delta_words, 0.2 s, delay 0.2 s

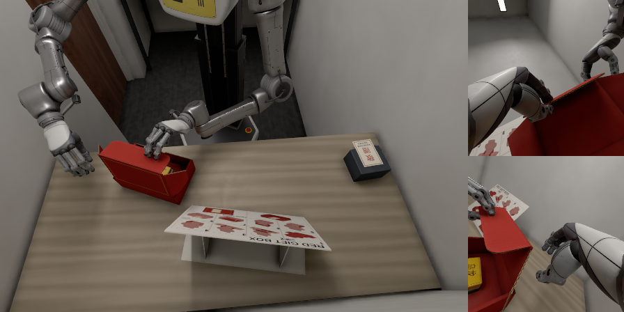R -464 679 350, 31 90 -32, 38 -43 -82, 48, tips 13 19 134, 25 83 135, 6 83 135, -11 83 131. L -268 677 384, -47 35 -81, 14 94 32, 8, tips 17 -39 133, 26 -63 136, 11 -64 136, -12 -63 132. Base. Camera 899, -1 88 48, 100 1 0

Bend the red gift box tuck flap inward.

R left 1 open 1t500500500m500499500r500500500 L right 55 up 51 away 15 tipaway 9 cw 3 tipright 2 open 13t499507501i499491500m495494498r501494498 B500500500
